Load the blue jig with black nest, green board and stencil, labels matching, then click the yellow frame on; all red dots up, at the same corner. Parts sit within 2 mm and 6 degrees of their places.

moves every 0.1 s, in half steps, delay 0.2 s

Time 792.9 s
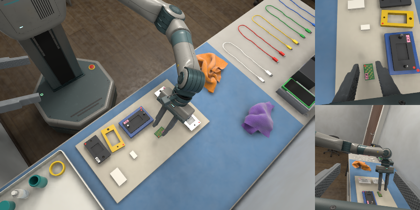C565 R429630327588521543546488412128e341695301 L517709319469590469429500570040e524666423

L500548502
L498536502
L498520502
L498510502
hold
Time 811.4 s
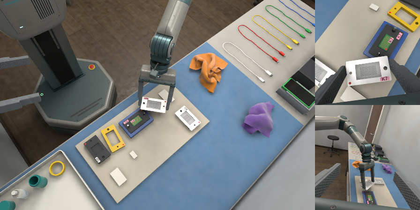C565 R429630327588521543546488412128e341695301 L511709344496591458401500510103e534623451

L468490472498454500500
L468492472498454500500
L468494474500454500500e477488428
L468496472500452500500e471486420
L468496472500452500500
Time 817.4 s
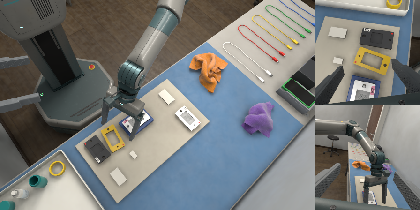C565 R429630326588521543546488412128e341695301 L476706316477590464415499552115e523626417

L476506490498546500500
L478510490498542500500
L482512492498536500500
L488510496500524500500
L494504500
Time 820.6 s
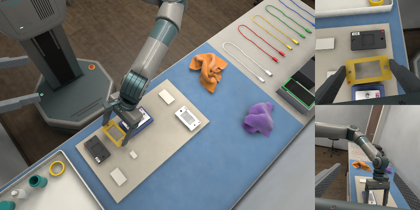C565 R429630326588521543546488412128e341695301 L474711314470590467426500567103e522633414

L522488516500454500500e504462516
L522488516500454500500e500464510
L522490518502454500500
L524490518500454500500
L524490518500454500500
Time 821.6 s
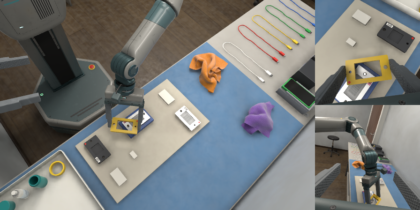C565 R429630326588521543546488412128e341695301 L484707321498590456400500505103e524620421

L524496520500454500500e494490492
L522496522500454500500e494492492
L522496522500454500500
L524498522500454498500
L524500522500454498500
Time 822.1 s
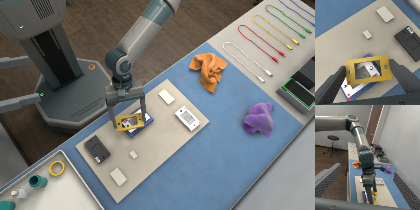C565 R429630326588521543546488412128e341695301 L489706325512590458404500471103e523617421

L522500522500454500500
L520504520500456500500
L518510518500462500500
L514510514500472500500e492504484
L508506510
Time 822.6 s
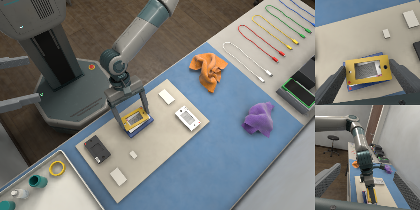C565 R429630326588521543546488412128e341695301 L494707329526590465419500441103e522617419

L502500506500494500500
hold
hold
L500498502
hold
L500502502
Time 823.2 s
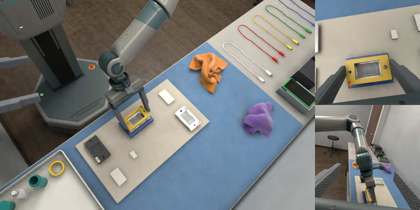C565 R429630326588521543546488412128e341695301 L495708330529590467425500434103e521617417

L500508502
L500512502
L500514502
L498512502
L498512502
L500514502
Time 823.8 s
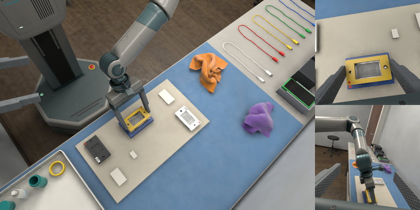C565 R429630326588521543546488412128e341695301 L495711330529590467425500434103e521618417

L500510502
hold
hold
L500504502
hold
hold
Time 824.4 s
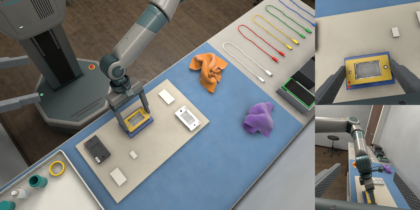C565 R429630327588521543546488412128e341695301 L495713330529590467425500434103e522620416

L500508502
L502512502
L502518500
L504524500
L504530498
L504534498
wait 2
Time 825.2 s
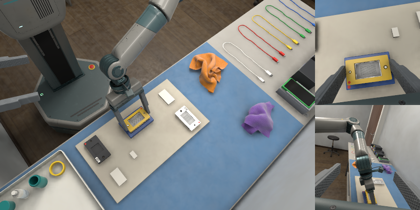C565 R428630327588521543546487412128e341695301 L495713330529590467425500434103e522621416

L504524500
L502514502
L502504502
L500498504e496492496
L500496502
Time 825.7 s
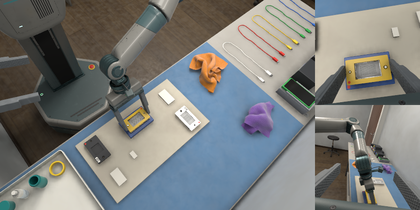C565 R429630327588521543546488412128e341695301 L495713330529590467425500434103e522621416

hold
L500496502
hold
hold
L500498502
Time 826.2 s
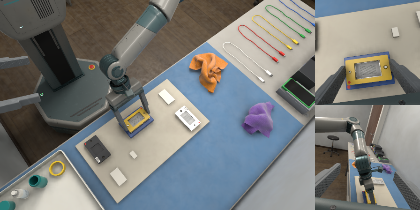C565 R429630326588521543546488412128e341695301 L495713330529590467425500434103e521620416

hold
hold
L500500502502500500512
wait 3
L498496504
L498480504
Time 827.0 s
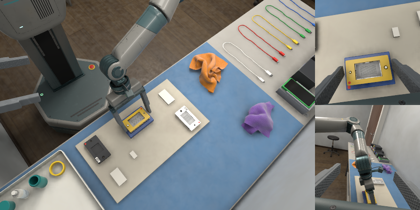C565 R429630326588521543546488412128e341695301 L495713330529590467425500434115e521620416

L498458504
L490432512
L482416522
L472406534e494440524
L464406542500500500513e492436526
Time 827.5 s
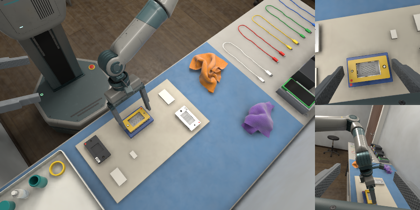C565 R429630326588521543546488412128e341695301 L494706331529590467425500434115e521616417

L466418540e490442522
L472432532
L484458518
L494478510
hold
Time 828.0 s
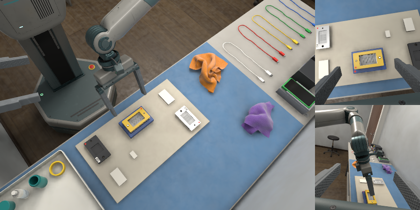C565 R429630327588521543546488412128e341695301 L488688338529590467425500434128e520604423

hold
hold
hold
hold
hold
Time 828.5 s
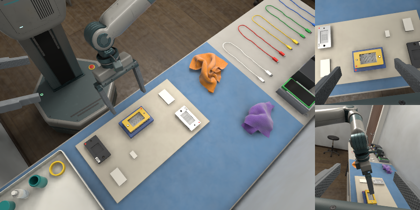C565 R429630326588521543546488412128e341695301 L487687338529590468425500434128e520602424

hold
hold
hold
hold
hold
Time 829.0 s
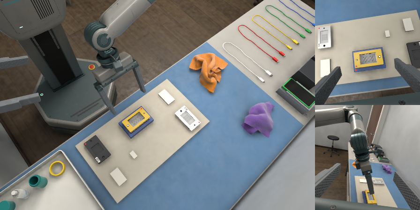C565 R429630326588521543546488412128e341695301 L487687338529590468425500434128e520602424

done
